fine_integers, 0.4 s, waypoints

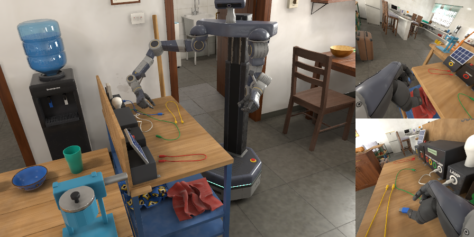R 508 -305 66, -31 68 -67, 91 42 0, 15, tips 15 25 124, 15 67 125, 7 44 74, -10 40 66, -22 39 60. L 450 269 152, 58 -58 -57, -71 -70 0, 12, tips 17 -28 107, 18 -67 107, 6 -43 74, -10 -40 66, -22 -40 59. Base. Camera 1713 815 815, -70 -54 -46, -58 81 -6
50784,-30511,6563,-12810,-19953,-5753,1500,1472,2538,12441,1494,6710,12523,650,4367,7400,-986,4014,6607,-2152,3874,5982,45009,26902,15192,23140,-9632,12058,1237,1745,-2756,10662,1758,-6652,10747,644,-4334,7411,-988,-4016,6614,-2175,-3952,5916,0,0,0

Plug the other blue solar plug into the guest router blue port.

50821,-29983,3931,-12091,-20327,-5391,1486,1473,2544,12441,1468,6749,12526,644,4425,7400,-990,4018,6646,-2104,3852,5926,45004,26919,15148,23131,-9626,12057,1282,1742,-2767,10661,1724,-6699,10697,644,-4337,7425,-989,-4017,6616,-2132,-3957,5850,2,-4,-1
